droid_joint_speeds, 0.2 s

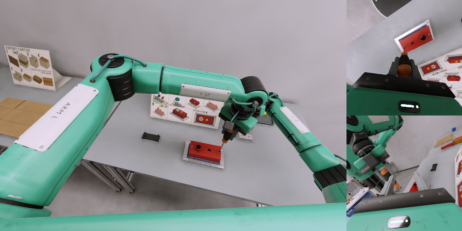R joints 31 45 -27 78 -37 100 -64, 534 -286 223, -35 94 2, 86 33 -39, 55. L joints 93 -14 -96 84 -86 83 -137, 433 -236 216, 0 0 -100, 80 59 0, 29. Torso joints 741. Base. Head -2 49. Camera 134 -7 679, 66 -2 -75, -4 -100 0

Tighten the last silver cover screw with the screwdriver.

[-0.01, 0.00, 0.00, 0.01, 0.00, -0.01, 0.00, 0.50, 0.04, 0.02, -0.02, 0.04, 0.03, -0.04, 1.92, 1.00, 0.001, 0.000, 0.000, 0.00, 0.00, 0.00]
